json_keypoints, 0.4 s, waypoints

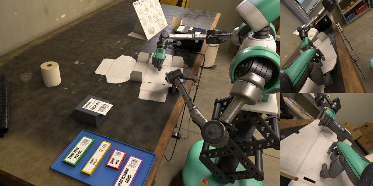R 528 -100 5, -3 22 -98, -16 96 22, 24, tips 17 19 106, 17 74 107, 6 43 74, -10 40 66, -21 39 60. L 396 58 16, 7 -24 -97, -24 94 -25, 25, tips 17 -19 106, 17 -74 107, 6 -44 74, -10 -40 66, -21 -39 60. Base. Camera 205 1149 748, 27 -76 -59, -93 -37 5
{"right": {"points": [531.9, -126.1, 122.1, 531.8, -121.0, 0.2, 524.7, -78.6, 10.0], "thumb": [17.2, 19.5, 106.3], "index": [16.6, 74.1, 107.3], "middle": [6.0, 43.0, 74.1], "ring": [-9.7, 40.3, 66.3], "little": [-21.4, 39.2, 60.1]}, "left": {"points": [387.7, 87.5, 132.2, 390.4, 79.3, 10.4, 400.9, 37.2, 21.7], "thumb": [16.5, -19.2, 106.0], "index": [16.6, -74.3, 107.2], "middle": [6.1, -43.7, 74.5], "ring": [-10.0, -39.7, 65.8], "little": [-21.0, -38.9, 59.7]}, "base": [0.0, 0.0, 0.000]}

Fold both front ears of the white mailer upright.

{"right": {"points": [531.5, -126.9, 120.5, 531.1, -122.0, -1.5, 523.9, -78.7, 8.6], "thumb": [18.7, 18.5, 107.1], "index": [16.5, 74.4, 107.3], "middle": [6.0, 43.8, 73.6], "ring": [-9.7, 40.5, 66.4], "little": [-21.2, 39.2, 60.1]}, "left": {"points": [392.6, 65.4, 164.6, 396.5, 57.8, 42.8, 413.5, 17.9, 54.1], "thumb": [17.6, -19.2, 106.0], "index": [16.5, -74.3, 107.8], "middle": [6.2, -43.7, 73.8], "ring": [-10.1, -39.6, 65.6], "little": [-21.0, -38.9, 59.2]}}
